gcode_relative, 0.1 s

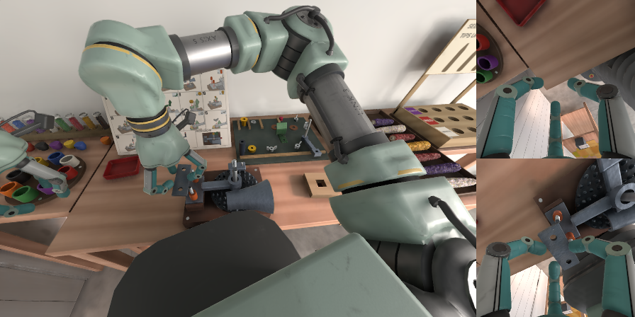R 353 21 121, 0 0 -100, -97 -24 0, 34, tips 0 -24 131, 26 16 134, -19 9 130. L 395 268 148, 1 0 -100, -27 -96 -1, 45, tips 0 30 146, 27 -15 147, -26 -16 146. Base. Head -22 47. Camera 99 -28 429, 63 -26 -73, -37 -93 0

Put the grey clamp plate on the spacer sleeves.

T1 G91 G1 X2.0 Y-6.3 Z-2.4 A-1.8 B2.4 C1.0 S19.6
T2 G91 G1 X0.0 Y0.0 Z0.0 A0.0 B0.0 C0.0 S45.0
